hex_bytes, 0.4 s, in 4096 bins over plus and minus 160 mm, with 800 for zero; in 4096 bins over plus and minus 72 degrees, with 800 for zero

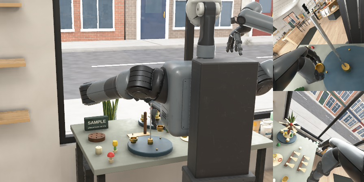R 485 216 1698, 0 100 0, -17 0 99, 96, tips 17 -13 122, 29 106 123, 6 107 125, -18 107 121. L 121 579 1624, 0 100 0, -94 0 33, 31, tips 16 -23 123, 26 -70 124, 6 -71 124, -14 -43 56. Base. Camera 670, 0 24 97, 100 -1 0

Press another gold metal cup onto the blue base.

8058038018008008000008008008008008008008008008008008008008077E187F7F8801821D4B800800800800800800800800800800800800800800800
